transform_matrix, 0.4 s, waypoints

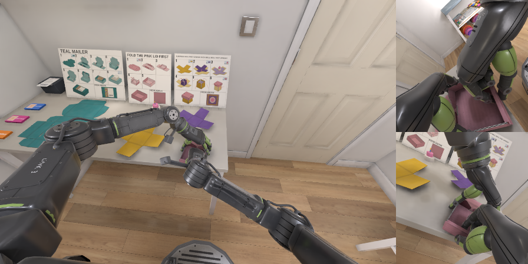R 440 82 814, 14 25 -96, 99 -12 11, 0, tips 16 41 123, 16 56 124, 7 44 68, -10 40 61, -21 40 55. L 512 59 816, 0 0 -100, 0 100 0, 96, tips 16 18 119, 21 -104 125, 4 -100 126, -13 -97 122, -28 -98 105. Base. Head 6 46. Camera 102 9 1373, 69 7 -72, 10 -99 0
right matrix: 0.086 0.987 0.137 0.440 0.962 -0.118 0.246 0.082 0.259 0.111 -0.959 0.814; gripper: 0.000; thumb: 0.016 0.041 0.123; index: 0.016 0.056 0.124; middle: 0.007 0.044 0.068; ring: -0.010 0.040 0.061; little: -0.021 0.040 0.055
left matrix: -1.000 -0.001 -0.005 0.512 -0.001 1.000 0.000 0.059 0.005 0.000 -1.000 0.816; gripper: 0.096; thumb: 0.016 0.018 0.119; index: 0.021 -0.104 0.125; middle: 0.004 -0.100 0.126; ring: -0.013 -0.097 0.122; little: -0.028 -0.098 0.105
base: 0.000 0.000 0.000
head: 0.103 0.803

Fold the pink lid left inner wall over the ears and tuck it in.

right matrix: 0.004 0.952 0.305 0.440 0.931 -0.115 0.346 0.082 0.365 0.282 -0.887 0.806; thumb: 0.020 0.072 0.107; index: 0.021 0.031 0.111; middle: 0.007 0.044 0.064; ring: -0.010 0.041 0.057; little: -0.021 0.041 0.052
left matrix: -1.000 -0.001 -0.005 0.511 -0.001 1.000 0.001 0.060 0.005 0.001 -1.000 0.813; gripper: 0.087; thumb: 0.014 0.004 0.123; index: 0.020 -0.090 0.129; middle: 0.004 -0.091 0.127; ring: -0.013 -0.095 0.122
